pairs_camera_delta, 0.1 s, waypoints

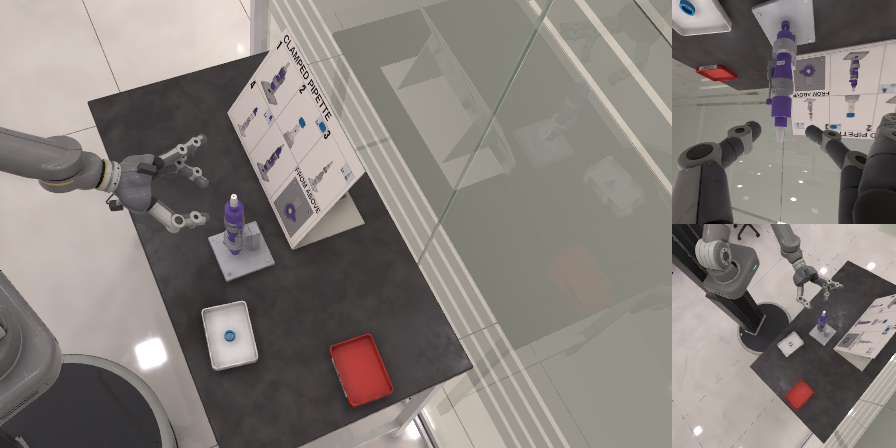R -275 -50 1475, 80 21 56, -9 -88 46, 60, tips 0 -43 176, 30 123 158, 0 40 178, -30 123 158. Camera 1555, 11 -47 -88

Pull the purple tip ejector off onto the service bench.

position x=+21 y=+8 z=+13 rotation rx=-0.1 ry=-0.3 rz=+0.0 grip=+1 thumb thumb_x=+0 thumb_y=+0 thumb_z=+0 index index_x=+0 index_y=+2 index_z=-2 middle middle_x=+0 middle_y=+0 middle_z=+0 ring ring_x=+0 ring_y=+2 ring_z=-2
